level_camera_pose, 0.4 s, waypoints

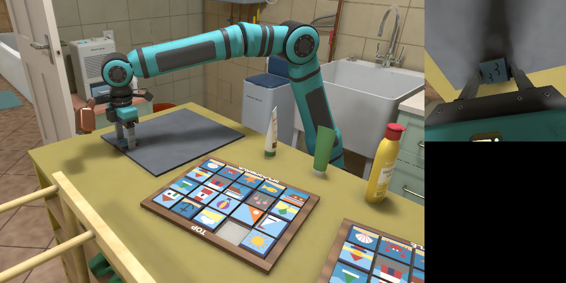R -266 482 908, -1 100 0, 64 1 -77, 66. Camera 507, 0 47 88, 100 -1 0
R434620477499600500564501423066

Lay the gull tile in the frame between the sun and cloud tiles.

R434619477500600500564500423044
